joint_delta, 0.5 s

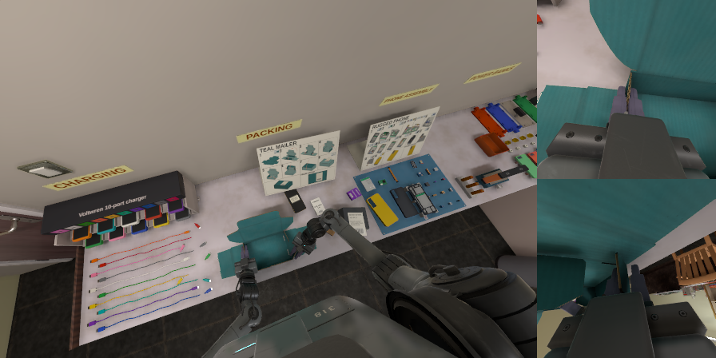R joints -10 18 -16 69 -75 -34 129, 145 -131 883, -36 54 -76, -81 -58 -2, 17. L joints -16 17 -65 71 50 -6 31, 250 94 892, 81 -10 -58, -12 -99 1, 6. Torso joints 740. Base. Head -20 69. Camera 213 -19 1847, 34 -12 -93, -34 -94 0

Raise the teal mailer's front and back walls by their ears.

R405525502649621469443519 L504487501468501518511494 T499 B500500500
